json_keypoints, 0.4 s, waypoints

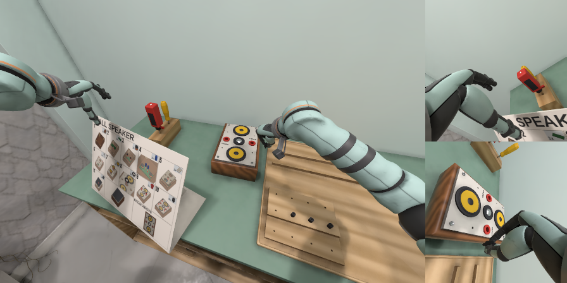R 617 -105 156, 25 -24 -94, 71 70 1, 1, tips 12 29 104, 13 49 106, 5 37 56. L 539 395 318, 34 6 -94, -92 -18 -35, 81, tips 13 8 104, 18 -86 105, 3 -87 105. Base. Head 9 29. Camera 204 13 524, 73 13 -67, 15 -99 -4
{"right": {"points": [587.5, -76.1, 268.7, 609.5, -112.6, 156.1, 624.7, -97.7, 156.2], "thumb": [12.3, 29.3, 104.3], "index": [13.1, 49.2, 105.8], "middle": [5.2, 37.1, 56.0]}, "left": {"points": [497.9, 387.0, 430.7, 492.9, 385.8, 300.7, 585.4, 403.7, 335.9], "thumb": [12.9, 8.3, 103.8], "index": [18.0, -86.4, 104.8], "middle": [3.4, -86.7, 105.0]}, "base": [0.0, 0.0, 0.000], "head": [0.152, 0.500]}

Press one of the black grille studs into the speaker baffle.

{"right": {"points": [588.1, -73.5, 268.6, 610.5, -109.7, 156.0, 624.8, -95.7, 156.1], "thumb": [12.7, 35.6, 102.6], "index": [14.1, 41.2, 103.8], "middle": [5.1, 37.0, 55.8]}, "left": {"points": [498.5, 390.0, 429.3, 493.5, 388.5, 299.3, 586.0, 406.5, 334.5], "index": [17.9, -86.6, 104.7], "middle": [3.5, -86.2, 104.8]}, "base": [20.8, 117.1, -0.074]}
